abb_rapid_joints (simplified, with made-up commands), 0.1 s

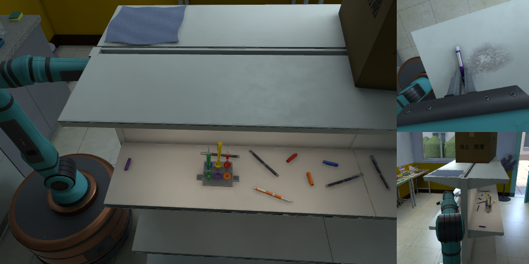R joints -17 -10 110 11 76 105, 534 187 15, 0 20 -98, 100 -1 0, 9. Base. Camera 859 -776 923, -9 66 -74, 100 9 -4
MoveAbsJ [-16.8,-9.6,110.4,11.1,76.1,104.9], v10, fine, tool0;
g_MoveTo 8.6;
Set_base [0.0,0.0,0.0];

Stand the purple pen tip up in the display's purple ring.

MoveAbsJ [-16.9,-9.8,109.5,11.1,77.2,105.1], v40, fine, tool0;
g_MoveTo 5.6;
Set_base [0.0,-0.1,0.0];
